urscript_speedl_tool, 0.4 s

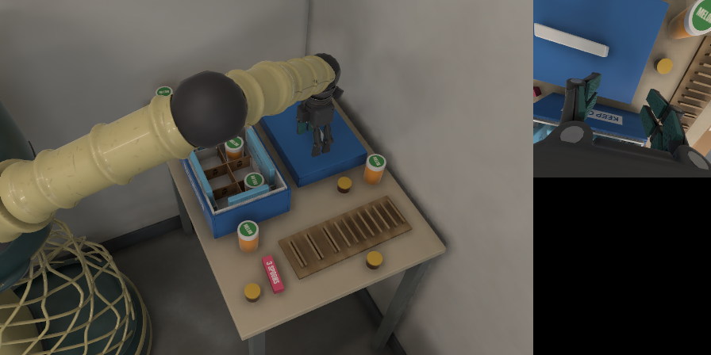R 128 1018 908, -1 100 0, 41 0 -91, 75. Base. Camera 1161, 0 79 61, 100 0 0

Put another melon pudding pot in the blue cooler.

speedl(in_tool([0.195, 0.122, 0.033, 0.00, 0.01, 0.00]), a=5)
rq_move(84)
set_base([0.000, 0.000, 0.000])
